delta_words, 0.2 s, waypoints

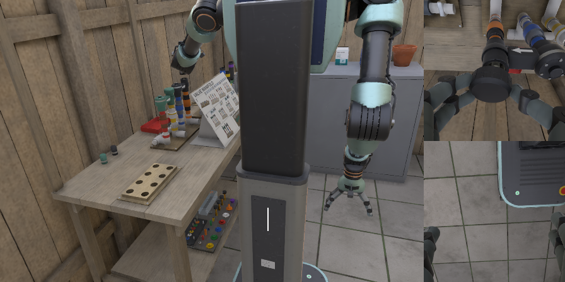R 449 765 913, 0 100 0, -93 0 37, 126, tips 0 -75 146, 12 74 147, -12 74 147. L -176 351 1607, -38 91 14, -37 -1 -93, 40, tips 0 25 144, 12 -32 146, -12 -31 146. Base. Camera 1451, -3 43 90, 100 8 0

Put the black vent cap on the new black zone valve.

R down 1 tipaway 0 L down 1 tipaway 0 close 15t500468486i500528491m500533488 B500500500
